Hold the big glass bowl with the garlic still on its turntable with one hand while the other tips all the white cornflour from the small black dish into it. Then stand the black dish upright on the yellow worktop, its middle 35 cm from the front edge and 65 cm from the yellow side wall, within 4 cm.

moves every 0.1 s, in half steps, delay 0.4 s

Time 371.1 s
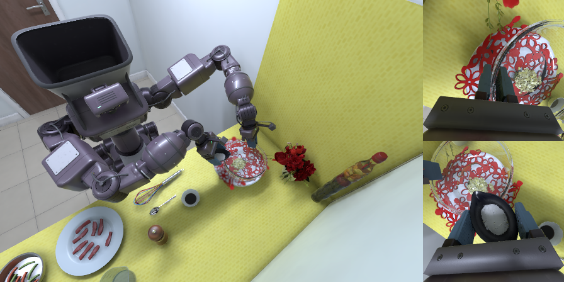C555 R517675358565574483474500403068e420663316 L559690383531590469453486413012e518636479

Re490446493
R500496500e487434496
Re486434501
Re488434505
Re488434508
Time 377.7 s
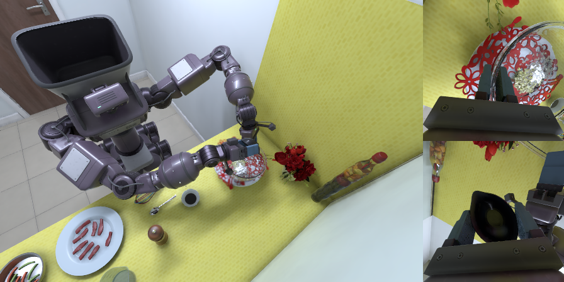C555 R548656361595504531473563573068e425684326 L559690383531590469453487413012e518636479

R479502470442514523500
R471504466442508531500e487426467
R464508462444504535500e481424467
R457510453444500535500e477432466
R451510447444498533500e470442465 L499498501
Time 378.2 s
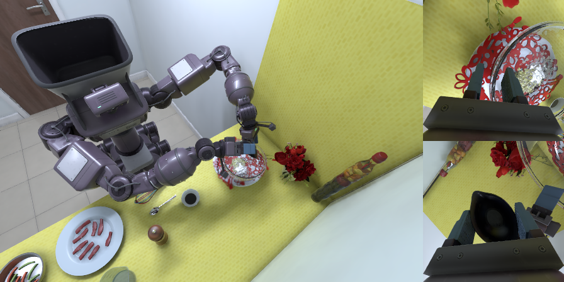C555 R544656355597521510477588541068e423678322 L560690383531590469453486413041e518636479

R443512438443498530500e464450459 L499494501
R436510431445500528500e458454457 L497484503
R430512426446502530500e454456458 L495472506
R428514424448504531500e453456463 L490456508
R425524422449510535500 L485444514
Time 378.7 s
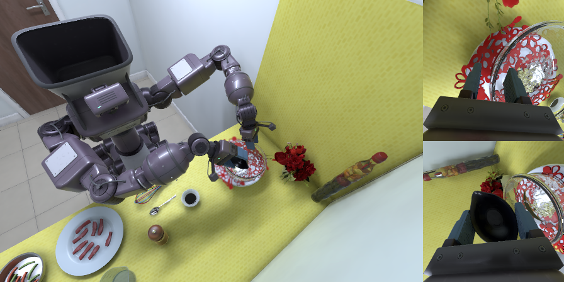C555 R532659342587549489450586492068e416660312 L559690383531590469453486413041e518635479

R424536420450514541500 L480438519
R422550419457516547500 L476432527
R421558420467518554500 L469426531
R418574423477520558500e481490488 L469430531
R421588426487520556500 L473442527
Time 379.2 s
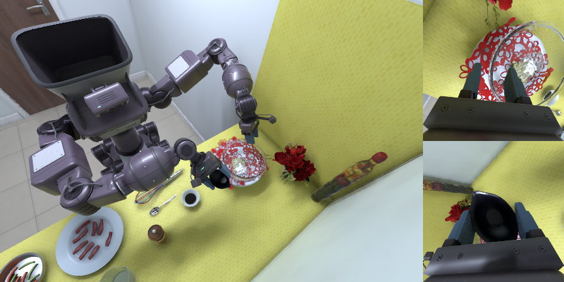C555 R510667319564561453423549459068e404650302 L556676387531590469453486413041e511625481

R433598431495520541500 L484464518
R445602439500518527500 L492480509
R461596454501512514500
R477586466
R490576475500502500500
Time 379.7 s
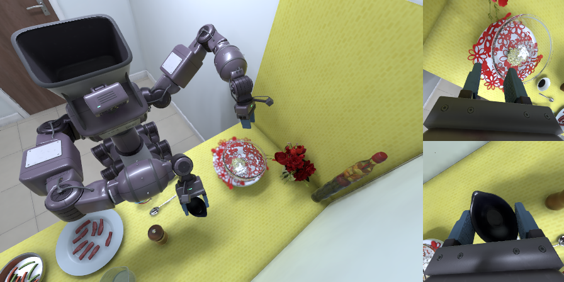C555 R491686301526572436406506468068e399650298 L549661393531590469453486413041e500615487

R496568480
R498556487e500524497
R498542493 L500500500
R500526497
R501520499500500500522
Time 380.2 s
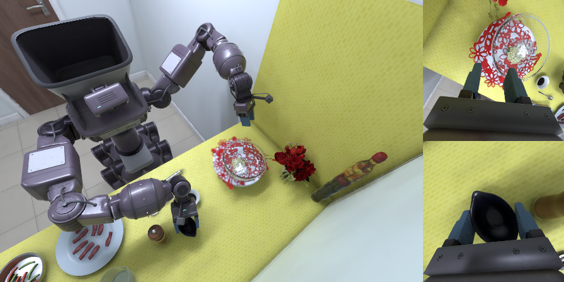C555 R485709291518574435404500473068e396662294 L549660394531590469453486413041e499615488

R500514500
R500508500
hold
hold
hold
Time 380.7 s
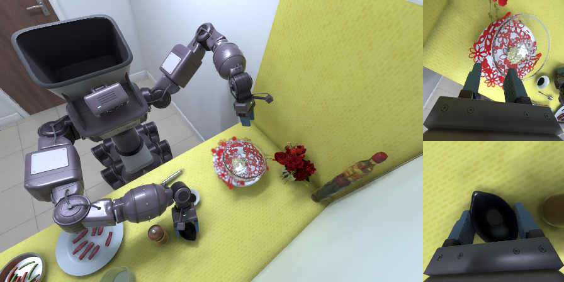C555 R485717290518574435404500473068e396666294 L549660394531590469453486413041e499615488

hold
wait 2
R500490503
R497480506
R496462513
R495448520
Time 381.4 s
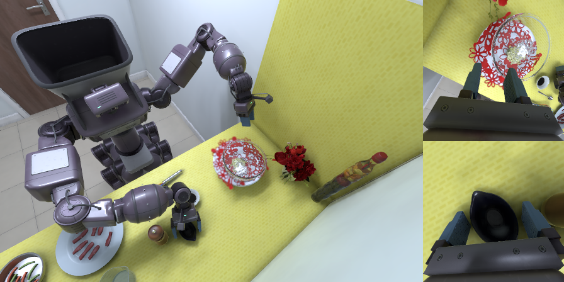C555 R485717290518574435404500473090e396666294 L549660394531590469453486413041e499615488

R497430533
R497418543
R496408553e506444514
R496408555e509444517
R497418551e509452517
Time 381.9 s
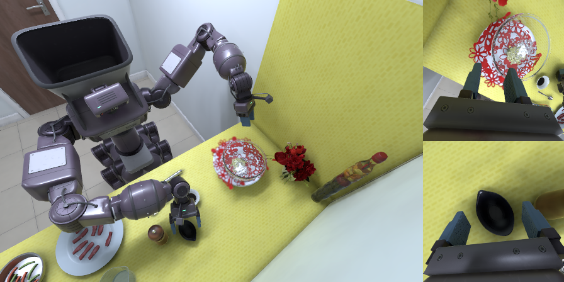C555 R484703296518574435404500473090e396660294 L549660394531590469453486413041e499615488

R496440537
R498466520
hold
hold
hold
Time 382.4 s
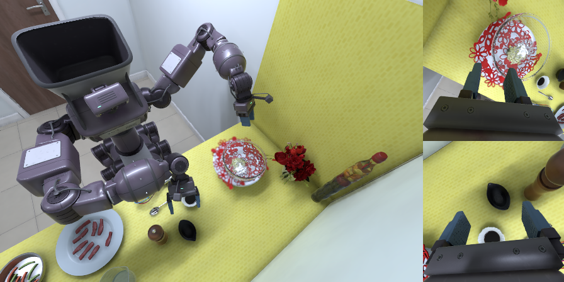C555 R483682308518574435404500473090e398647298 L549661394531590469453486413041e499615487

hold
hold
hold
hold
hold
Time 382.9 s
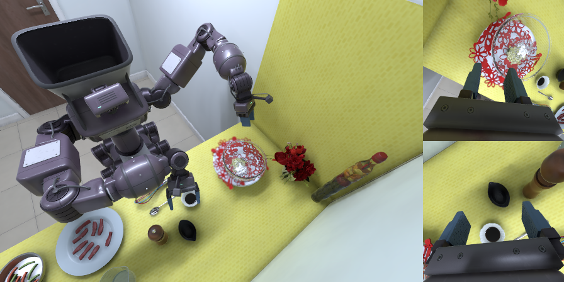C555 R483682308518574435404500473090e398646298 L549660394531590469453486413041e499615488

hold
hold
hold
hold
hold
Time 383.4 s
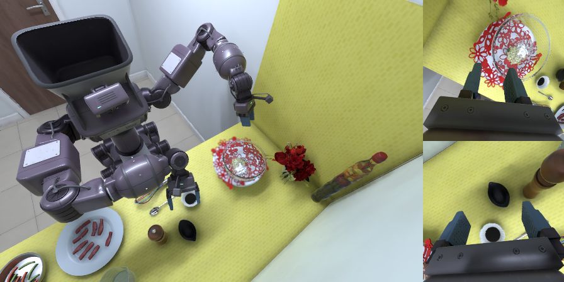C555 R483682308518574435404500473090e398646298 L549660394531590469453486413041e499615488

done
